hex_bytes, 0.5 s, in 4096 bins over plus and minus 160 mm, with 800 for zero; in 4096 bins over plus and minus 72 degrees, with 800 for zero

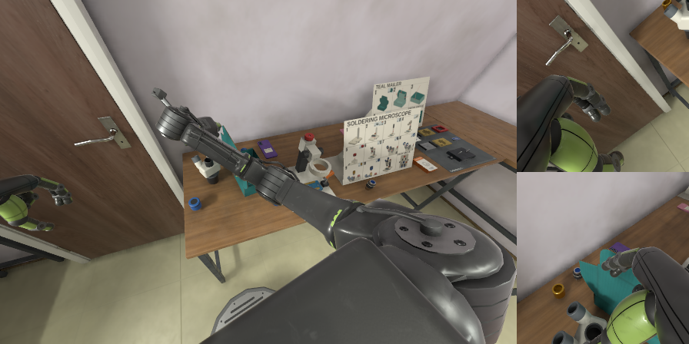R -208 387 518, -38 83 39, 71 0 70, 96, tips 15 -12 123, 24 106 124, 7 106 125, -10 40 66, -21 39 59. L -444 342 183, 0 100 1, 20 1 -98, 46, tips 16 -16 124, 23 -77 125, 6 -77 126, -10 -40 66, -22 -39 59. Base. Head -28 49. Camera 669, 0 75 66, 100 0 0

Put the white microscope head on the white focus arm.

5077F9C888008008000008008008008008008008008008008008008008008008008058017FE800800800856800800800800800800800800800800800800800800800800800800800800
